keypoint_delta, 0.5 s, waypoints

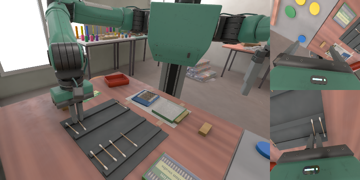R -174 327 375, 0 100 0, -74 0 -67, 9. L 310 139 257, 0 100 0, -94 0 35, 110. Camera 351, 3 49 87, 100 -6 0

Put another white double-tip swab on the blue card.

R502492501496501498503501504 L500500500500500500500500500
